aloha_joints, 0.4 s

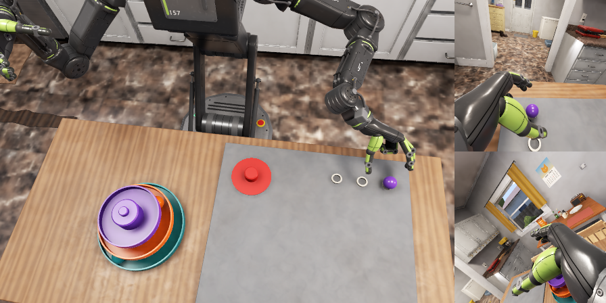R joints 44 31 20 119 -102 77 -107, 454 -229 443, 22 98 -5, 96 -21 17, 96, tips 15 -12 123, 21 106 124, 4 106 125, -13 107 122, -28 104 102. L joints -9 65 8 109 7 -82 134, 448 603 95, 69 24 -68, 25 -97 -9, 86, tips 15 4 124, 23 -98 126, 7 -98 125, -10 -40 66, -21 -39 60. Torso joints 457. Base. Camera 859 327 939, -42 -16 -89, -19 98 -9
[-0.149, 1.134, 0.140, 1.910, 0.125, -1.429, 2.336, 0.90, 0.015, 0.004, 0.124, 0.023, -0.098, 0.126, 0.007, -0.098, 0.125, -0.010, -0.040, 0.066, -0.021, -0.039, 0.060, 0.767, 0.545, 0.341, 2.085, -1.775, 1.353, -1.867, 1.00, 0.015, -0.012, 0.123, 0.021, 0.106, 0.124, 0.004, 0.106, 0.125, -0.013, 0.107, 0.122, -0.028, 0.104, 0.102, 0.457, 0.000, 0.000, 0.000]

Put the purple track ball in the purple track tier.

[-0.127, 1.113, 0.102, 1.833, 0.092, -1.359, 2.335, 0.61, 0.015, -0.011, 0.124, 0.023, -0.085, 0.126, 0.007, -0.083, 0.126, -0.010, -0.041, 0.066, -0.021, -0.039, 0.060, 0.767, 0.545, 0.341, 2.085, -1.775, 1.352, -1.867, 1.00, 0.015, -0.012, 0.123, 0.021, 0.106, 0.124, 0.004, 0.106, 0.125, -0.013, 0.107, 0.122, -0.028, 0.104, 0.102, 0.457, 0.000, 0.000, 0.000]
